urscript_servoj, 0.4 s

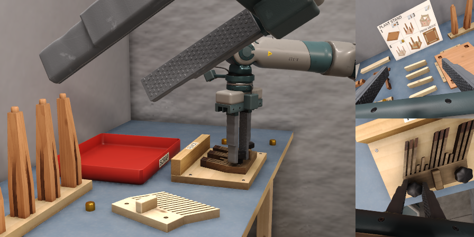R joints 93 39 -86 87 -88 96 60, 674 -259 57, 0 0 -100, -21 -98 0, 32. L joints 8 87 50 137 -98 101 35, 437 508 350, 81 20 -55, 8 -97 -24, 128. Torso joints 566. Base. Camera 185 825 397, 51 -83 -20, -85 -52 0
servoj([1.6246, 0.6882, -1.5038, 1.5193, -1.5345, 1.6710, 1.0502]) # right
rq_move(191) # right
servoj([0.1463, 1.5234, 0.8689, 2.3907, -1.7131, 1.7629, 0.6064]) # left
rq_move(0) # left
set_torso([0.566])
set_base([0.000, 0.000, 0.0000])

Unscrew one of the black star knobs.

servoj([1.6197, 0.6952, -1.4979, 1.5328, -1.5397, 1.6744, -0.0403]) # right
rq_move(210) # right
servoj([0.1469, 1.5222, 0.8697, 2.3944, -1.7130, 1.7644, 0.6084]) # left
set_torso([0.567])
